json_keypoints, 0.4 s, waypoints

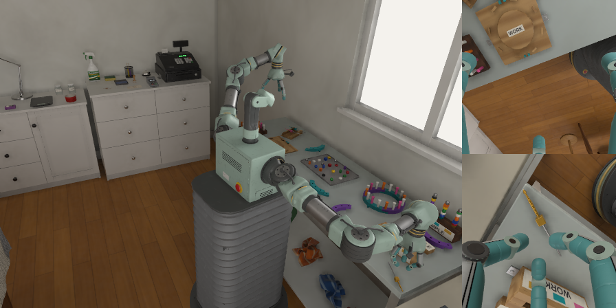R 295 -621 88, -1 0 -100, 5 100 0, 28, tips 0 -22 146, 19 11 146, -19 11 146. L 498 414 399, 0 0 -100, 0 -100 0, 142, tips 0 82 147, 71 -41 147, -71 -41 147. Base. Camera -748 -1017 1044, 48 73 -49, 84 -55 2
{"right": {"points": [295.8, -620.5, 208.1, 293.7, -645.0, 88.2, 296.1, -597.0, 88.0], "thumb": [0.0, -21.9, 146.3], "index": [19.2, 10.6, 146.3], "middle": [-19.4, 10.9, 146.5]}, "left": {"points": [498.0, 414.1, 518.6, 497.7, 333.0, 398.6, 497.7, 495.1, 398.6], "thumb": [0.0, 82.0, 146.6], "index": [71.1, -41.0, 146.5], "middle": [-71.1, -41.0, 146.5]}, "base": [0.0, 0.0, 0.000]}

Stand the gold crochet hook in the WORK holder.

{"right": {"points": [287.8, -622.7, 135.7, 286.0, -647.0, 15.7, 289.7, -599.0, 15.6], "index": [19.8, 10.6, 146.4], "middle": [-19.8, 10.7, 146.5]}, "left": {"points": [498.1, 414.0, 518.6, 497.9, 333.0, 398.6, 497.9, 495.1, 398.6]}, "base": [0.0, -0.1, 0.000]}
